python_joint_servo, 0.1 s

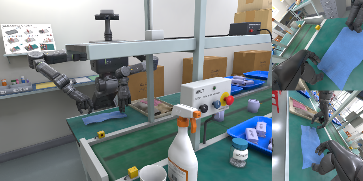R joints 82 83 -100 105 110 -35 -43, 424 -359 54, 3 4 -100, 67 74 5, 36, tips 15 22 124, 23 72 125, 6 72 125, -10 40 66, -22 40 59. L joints 78 -3 -89 72 51 -68 53, 502 -152 48, -13 7 -99, -87 46 14, 37, tips 16 -21 124, 24 -73 125, 6 -73 125, -10 -41 65, -22 -39 59. Torso joints 245. Base. Camera 1482 -620 461, -83 49 -27, 51 86 -5
right.servo_j([1.435, 1.449, -1.741, 1.830, 1.929, -0.609, -0.752])
right.gripper.move(0.036)
right.move_thumb(0.015, 0.022, 0.124)
right.move_index(0.023, 0.072, 0.125)
right.move_middle(0.006, 0.072, 0.125)
right.move_ring(-0.010, 0.040, 0.066)
right.move_little(-0.022, 0.040, 0.059)
left.servo_j([1.368, -0.053, -1.554, 1.260, 0.894, -1.189, 0.920])
left.gripper.move(0.037)
left.move_thumb(0.016, -0.021, 0.124)
left.move_index(0.024, -0.073, 0.125)
left.move_middle(0.006, -0.073, 0.125)
left.move_ring(-0.010, -0.041, 0.065)
left.move_little(-0.022, -0.039, 0.059)
torso.move(0.245)
base.move(0.000, 0.000, 0.000)

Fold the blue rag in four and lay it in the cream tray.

right.servo_j([1.435, 1.444, -1.739, 1.823, 1.939, -0.615, -0.765])
right.gripper.move(0.037)
right.move_thumb(0.015, 0.020, 0.124)
right.move_index(0.023, 0.074, 0.125)
right.move_middle(0.006, 0.074, 0.125)
left.servo_j([1.367, -0.048, -1.554, 1.269, 0.892, -1.181, 0.912])
left.gripper.move(0.039)
left.move_thumb(0.015, -0.018, 0.124)
left.move_index(0.024, -0.076, 0.125)
left.move_middle(0.006, -0.076, 0.125)
left.move_little(-0.021, -0.039, 0.059)
